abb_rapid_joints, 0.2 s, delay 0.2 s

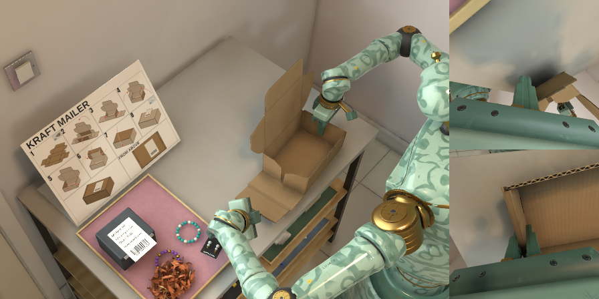R joints 87 36 -84 113 -134 104 -137, 453 -112 42, 0 9 -100, -1 100 9, 9. L joints 77 73 -84 104 -74 66 -146, 453 262 38, 0 -71 -71, 64 -55 54, 0. Torso joints 239. Base. Camera 52 969 1463, 34 -48 -81, -81 -59 0
T_ROB_R: MoveAbsJ [87.1,36.4,-84.5,113.3,-134.2,104.4,-137.0], vmax, fine, tool0;
T_ROB_R: g_MoveTo 8.7;
T_ROB_L: MoveAbsJ [77.2,73.3,-84.0,104.3,-73.9,66.2,-146.5], vmax, fine, tool0;
T_ROB_L: g_MoveTo 0.0;
Set_torso [238.6];
Set_base [0.0,0.0,0.0];

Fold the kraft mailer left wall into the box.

T_ROB_R: MoveAbsJ [90.0,32.5,-88.1,111.6,-136.1,108.8,-136.3], vmax, fine, tool0;
T_ROB_R: g_MoveTo 4.1;
T_ROB_L: MoveAbsJ [85.1,72.1,-84.3,113.5,-80.4,66.8,-148.2], vmax, fine, tool0;
T_ROB_L: g_MoveTo 42.5;
